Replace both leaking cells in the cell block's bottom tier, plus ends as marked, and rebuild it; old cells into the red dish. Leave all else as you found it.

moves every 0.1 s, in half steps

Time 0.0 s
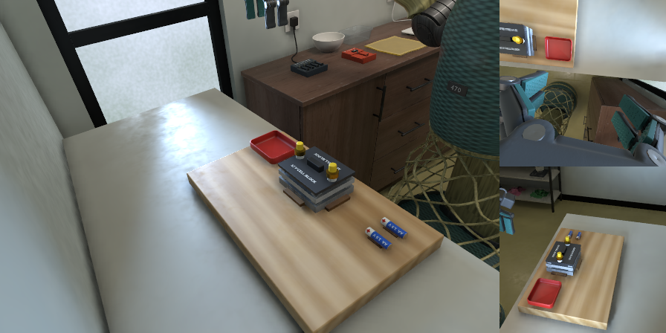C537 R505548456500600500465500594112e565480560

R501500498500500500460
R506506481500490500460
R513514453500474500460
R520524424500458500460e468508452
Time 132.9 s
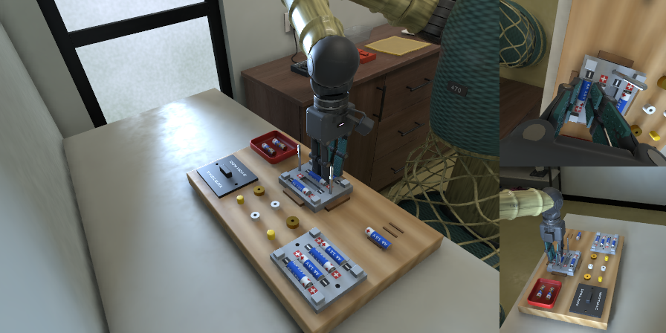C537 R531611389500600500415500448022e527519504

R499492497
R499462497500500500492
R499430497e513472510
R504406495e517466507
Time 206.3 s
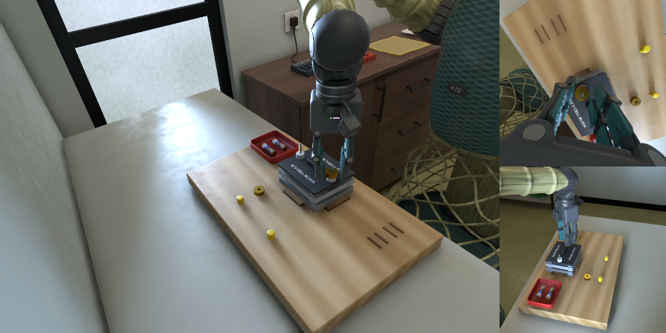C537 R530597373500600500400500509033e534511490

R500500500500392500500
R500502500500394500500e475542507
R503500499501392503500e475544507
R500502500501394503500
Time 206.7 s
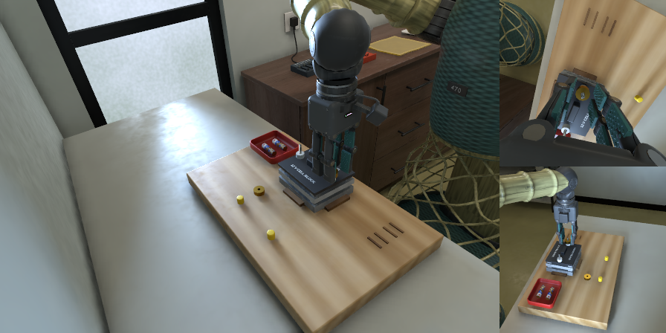C537 R530597373500600500425500434033e528520492

R500502500500392500500e481538505
R501498498500392500500e481542505
R500500500502394501500
R500502500502396501500e487534501
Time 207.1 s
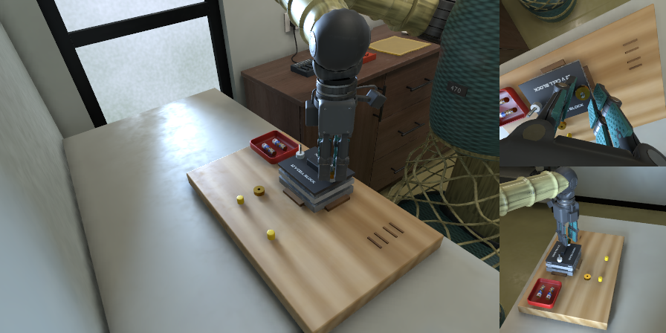C537 R530597373500600500496500400033e525528493

R503500499500396500500
R500500500500398500500e488530502
R500500500500398500500e489530500
R500502500502396501500e489532500
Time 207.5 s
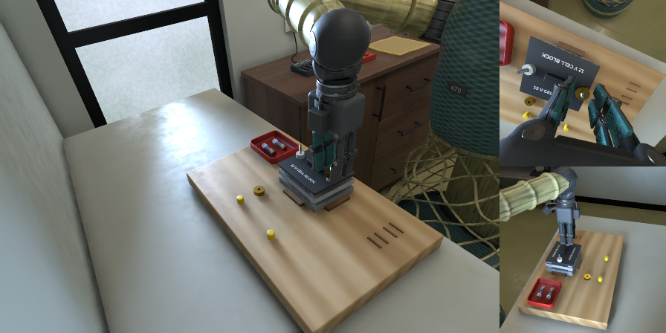C537 R530597373500600499567499426033e522535493

R500502500502406501500
R500502500500444500500
hold
hold
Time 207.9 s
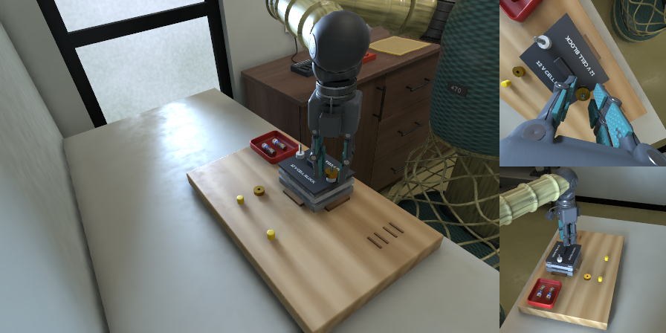C537 R530598373500600500592500462033e521538493

R502498501500500500467
hold
hold
hold
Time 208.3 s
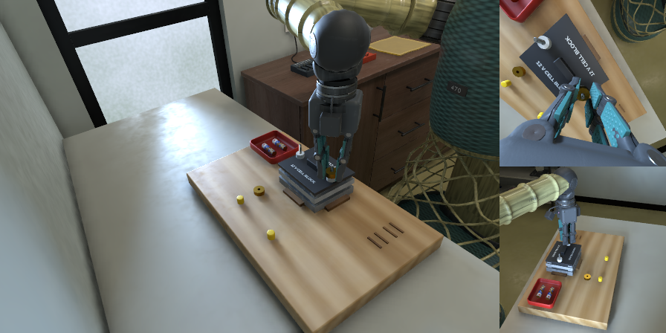C537 R530597373500600500593500462020e521538493

Re498506499
R500500500500528500500
R500500500500568500500e504486500
R500500500500596500500
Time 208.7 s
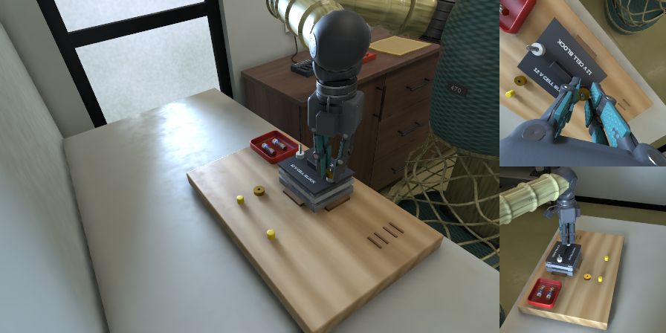C537 R530597373500600500581500441020e522537493

R500500500500604500500e511470500
R500500500500606500500e511472500
R500500500500606500500e511472500
R500500500498608499500
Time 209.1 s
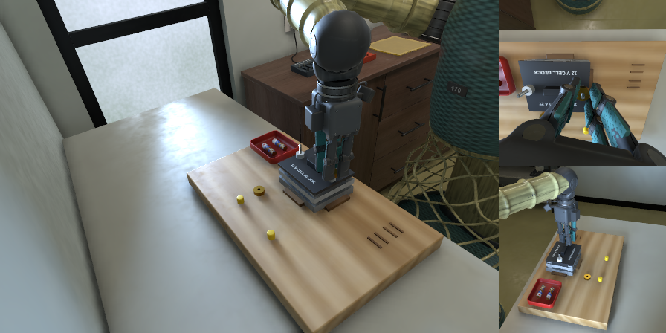C537 R530598373500600500515500401020e524530493

R500500500498608499500e513466499
R500500500500608500500
R500500500500608500500e517464496
R500500500500608500500
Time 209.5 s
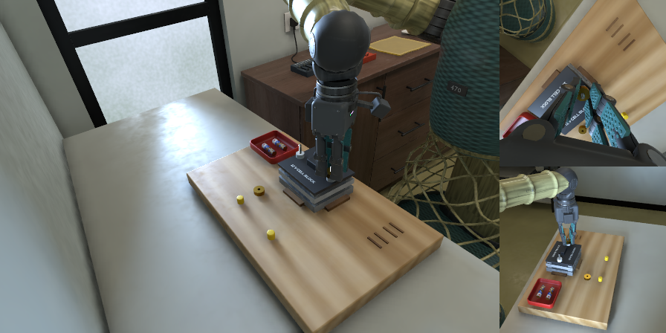C537 R530598373500600500439500421020e527522492

R500500500500606500500e519464495
R500500500500606500500
R500500500500608500500e525460493
R500500500500608500500
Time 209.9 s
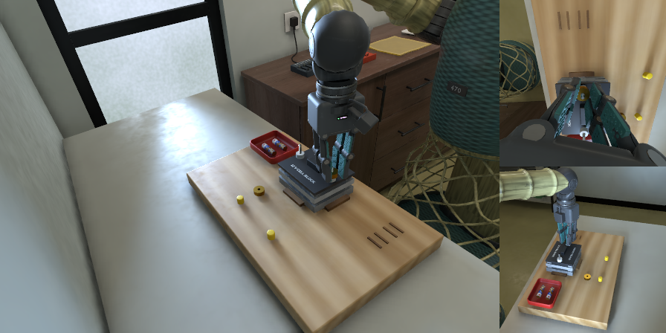C537 R530598373500600500401500489020e532514491

R500500500500608500500e529456488
R500500500500610500500
R500500500500612500500e535454484
R500500500500612500500
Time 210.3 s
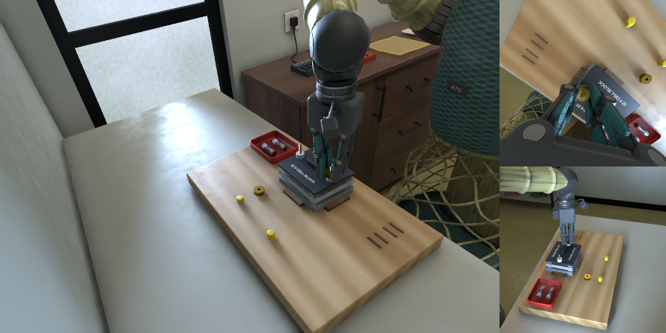C537 R530598373500600500425500566020e539504488

R500500500500612500500e543454481
R500500500500612500500
R500500500500612500500e549454475
R500500500500612500500
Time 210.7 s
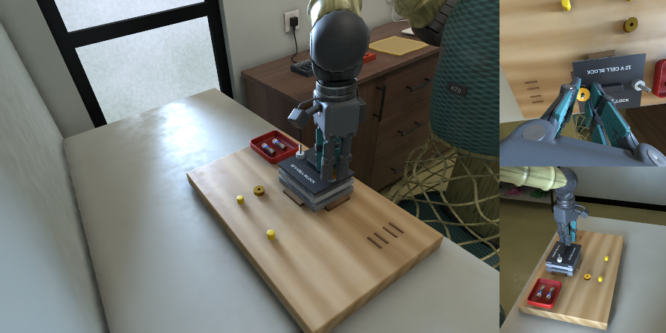C537 R530598373500600499499501600020e549494483

R500500500500612500500e555454466
R501500498500614500500e558458465
R500500500500614500500
R502500501502608501500e564464459
